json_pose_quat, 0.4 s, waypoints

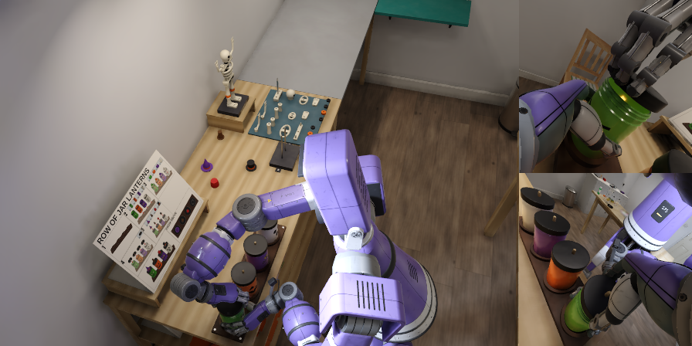R 420 37 160, -2 -2 -100, -96 -29 2, 82, tips 14 1 125, 21 97 127, 4 97 125, -12 94 122. L 425 38 62, 90 -24 -37, -26 -96 0, 74, tips 15 -2 125, 21 -93 127, 4 -90 126, -12 -91 122. Base. Camera 190 639 1552, 10 -63 -77, -99 -8 -6
{"right": {"position": [0.420, 0.037, 0.160], "rotation": [0.013, 0.803, -0.596, -0.003], "gripper": 0.082, "thumb": [0.014, 0.001, 0.125], "index": [0.021, 0.097, 0.127], "middle": [0.004, 0.097, 0.125], "ring": [-0.012, 0.094, 0.122]}, "left": {"position": [0.425, 0.038, 0.062], "rotation": [0.075, 0.821, -0.109, 0.555], "gripper": 0.074, "thumb": [0.015, -0.002, 0.125], "index": [0.021, -0.093, 0.127], "middle": [0.004, -0.090, 0.126], "ring": [-0.012, -0.091, 0.122]}, "base": [0.000, 0.000, 0.000]}

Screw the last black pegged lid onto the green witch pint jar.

{"right": {"position": [0.420, 0.036, 0.143], "rotation": [0.016, 0.803, -0.596, -0.002], "gripper": 0.067, "thumb": [0.017, 0.035, 0.123], "index": [0.020, 0.081, 0.129], "middle": [0.005, 0.081, 0.124]}, "left": {"position": [0.424, 0.039, 0.062], "gripper": 0.059, "thumb": [0.014, -0.035, 0.123], "index": [0.021, -0.085, 0.128], "middle": [0.004, -0.075, 0.124], "ring": [-0.012, -0.084, 0.122]}}
